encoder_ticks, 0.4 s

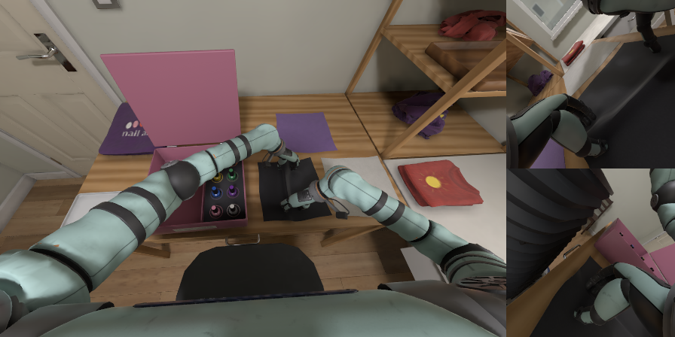R joints 13 50 -33 122 92 -79 -23, 303 -159 13, 0 0 -100, 2 100 0, 34, tips 13 16 105, 18 62 106, 3 63 105. L joints 66 -1 -58 47 94 -63 -29, 473 -162 13, 0 0 -100, 1 100 0, 36, tips 13 -14 105, 18 -63 105, 4 -63 105. Torso joints 258. Base. Head -3 52. Camera 121 -5 590, 52 -3 -85, -5 -100 1
2195,2612,1677,3437,3091,1153,1790,34,13,16,105,18,62,106,3,63,105,2803,2037,1388,2580,3114,1336,1720,36,13,-14,105,18,-63,105,4,-63,105,258,0,0,2048,2013,2640

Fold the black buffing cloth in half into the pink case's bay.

2193,2611,1676,3434,3087,1153,1787,22,13,18,105,18,61,106,3,61,106,2801,2036,1387,2578,3113,1339,1716,3,14,-35,100,17,-50,103,4,-56,103,257,0,0,2048,2012,2640
